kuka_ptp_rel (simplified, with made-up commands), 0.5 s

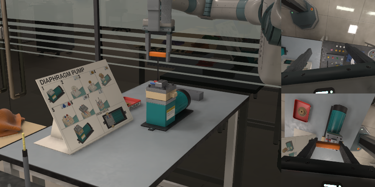R joints 83 53 -74 116 -89 101 162, 537 -286 286, 0 0 -100, -99 17 0, 79. L joints 8 123 14 115 129 -95 28, 378 460 533, 0 0 -100, 0 100 0, 128. Torso joints 788. Base. Camera 198 1347 640, 24 -93 -30, -97 -25 0

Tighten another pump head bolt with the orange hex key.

R: PTP_REL {A1 -0.48, A2 0.13, A3 0.53, A4 0.20, A5 -0.17, A6 -0.01, A7 -58.48}
R: GRIP(69.2)
L: PTP_REL {A1 -0.07, A2 0.00, A3 0.00, A4 0.02, A5 -0.03, A6 0.07, A7 0.02}
